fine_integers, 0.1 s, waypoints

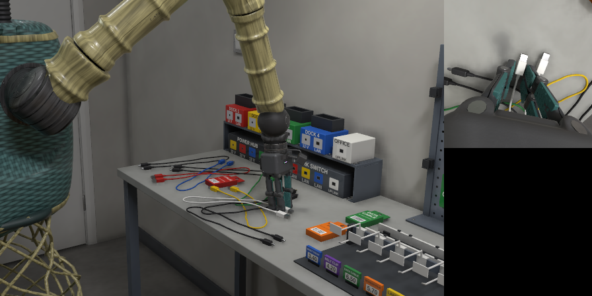R 650 -390 822, 3 -13 -99, -97 -26 1, 22. Base. Camera -366 -1544 1413, 56 79 -27, 82 -58 0
64996,-38978,82223,24196,-18586,1576,2209,0,0,0

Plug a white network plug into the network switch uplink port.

64782,-37823,82141,24063,-18698,1588,2209,7,0,-2
